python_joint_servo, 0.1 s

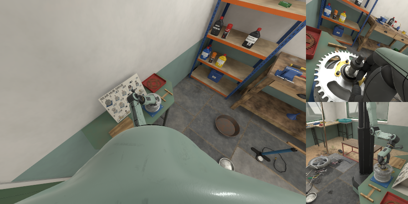R joints -14 12 84 -41 -88 90, 620 -8 140, 16 -4 -99, 26 -96 8, 5, tips 23 39 128, 24 74 130, 8 52 89, -13 48 79. Torso joints 827. Base. Head -3 58. Camera 98 -4 992, 53 -3 -85, -5 -100 0
arm.servo_j([-0.247, 0.217, 1.468, -0.722, -1.533, 1.570])
arm.gripper.move(0.005)
arm.move_thumb(0.023, 0.039, 0.128)
arm.move_index(0.024, 0.074, 0.130)
arm.move_middle(0.008, 0.052, 0.089)
arm.move_ring(-0.013, 0.048, 0.079)
torso.move(0.827)
base.move(0.000, 0.000, 0.000)
head.move(-0.055, 1.013)

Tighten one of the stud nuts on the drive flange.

arm.servo_j([-0.248, 0.221, 1.463, -0.724, -1.539, 1.579])
arm.gripper.move(0.000)
arm.move_thumb(0.022, 0.042, 0.128)
arm.move_index(0.024, 0.069, 0.130)
arm.move_middle(0.007, 0.052, 0.089)
